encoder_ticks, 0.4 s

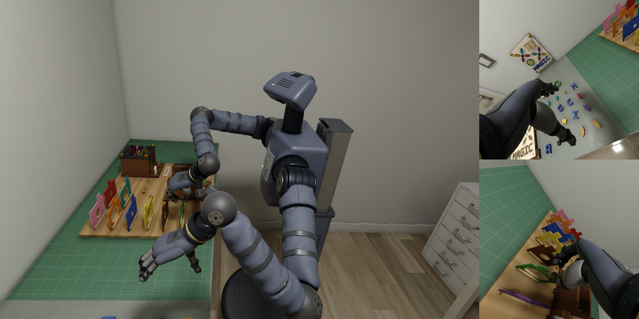R joints 101 -5 -99 100 65 -106 97, 450 69 166, 3 -34 -94, 100 -2 3, 15, tips 15 32 125, 24 62 125, 6 62 125, -10 40 66, -21 39 59. L joints 6 62 35 121 70 -103 14, 407 455 246, 0 0 -100, -100 0 0, 96, tips 15 12 123, 21 -106 124, 4 -106 125, -13 -107 122, -28 -104 102. Torso joints 649. Base. Camera 306 902 784, -7 -88 -46, -100 4 7
3196,1995,925,3191,2788,846,3150,15,15,32,125,24,62,125,6,62,125,-10,40,66,-21,39,59,2122,2757,2450,3426,2848,872,2202,96,15,12,123,21,-106,124,4,-106,125,-13,-107,122,-28,-104,102,649,0,0,2048

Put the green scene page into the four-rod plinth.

3171,1990,921,3193,2754,849,3139,15,15,31,125,24,62,125,6,62,125,-10,40,65,-21,39,59,2122,2757,2450,3426,2848,873,2202,96,15,12,123,21,-106,124,4,-106,125,-13,-107,122,-28,-104,102,649,0,0,2048
